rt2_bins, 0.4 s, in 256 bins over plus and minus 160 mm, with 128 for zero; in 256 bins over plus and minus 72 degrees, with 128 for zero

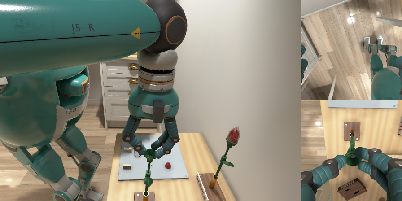R 519 -234 223, 0 0 -100, 91 41 0, 13, tips 0 -16 145, 12 12 146, -12 16 146. L 363 354 407, 0 0 -100, 0 -100 0, 126, tips 0 75 145, 12 -74 147, -12 -74 147. Base. Camera 570 -473 477, -20 85 -49, 96 27 7

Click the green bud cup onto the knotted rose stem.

0 128 129 131 128 128 133 235 128 128 128 128 128 128 128 128 128 128 128 128 128 128 128 0 128 128 128 128 128 128 128 128 128 128 128 128
